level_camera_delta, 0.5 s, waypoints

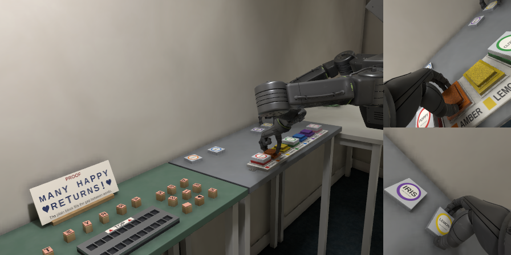R 369 539 1781, 0 100 0, -79 0 62, 54, tips 12 6 104, 20 72 105, 5 74 105, -9 34 55, -18 33 50. L 296 517 1350, 0 100 0, 74 0 -67, 37, tips 13 -14 105, 20 -64 106, 5 -64 105, -9 -36 47, -18 -35 43. Base. Camera 555, -1 29 96, 100 5 0

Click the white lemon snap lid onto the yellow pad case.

R500501499500502500481t502525497i499487499m500487499r500500497l500500498 L500501500500499500485t500485497i500507499m500507498r501502500l500500500 B500500500
